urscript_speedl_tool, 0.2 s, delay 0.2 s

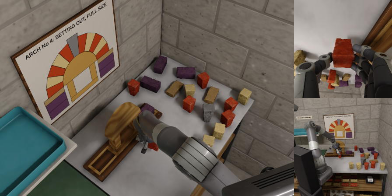R 29 1243 766, 13 94 31, -92 0 40, 46, tips 0 -35 175, 30 34 178, 0 34 178, -30 34 178. Base. Camera 1376, 0 77 64, 100 1 0

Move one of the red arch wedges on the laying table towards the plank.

speedl(in_tool([0.112, -0.029, 0.029, 0.13, -0.05, 0.34]), a=5)
rq_move(203)
set_thumb([0.000, 0.000, 0.000])
set_index([0.000, 0.000, 0.000])
set_middle([0.000, 0.000, 0.000])
set_ring([0.000, 0.000, 0.000])
set_base([0.000, 0.000, 0.00])
